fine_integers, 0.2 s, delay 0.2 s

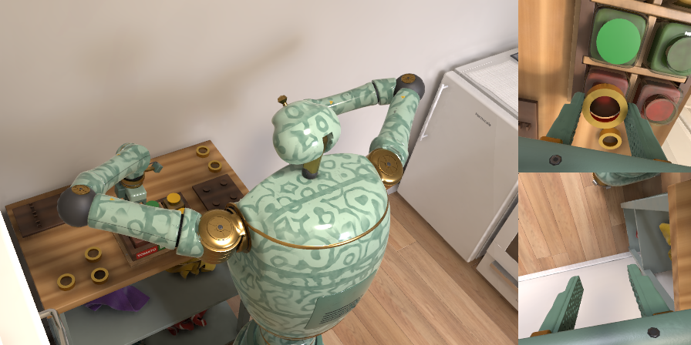R 363 -237 992, 1 1 -100, 0 100 1, 53. L 438 314 959, 0 10 -100, -100 3 0, 47. Base. Camera -609 646 2238, 56 -42 -71, -51 -85 10
36302,-23730,99245,-39,31358,172,5255,43766,31358,95944,-21406,22006,997,4661,0,0,0

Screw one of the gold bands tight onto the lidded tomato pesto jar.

36314,-23740,99235,-37,31360,174,5255,43784,31621,95528,-21665,22260,382,3664,9,10,3
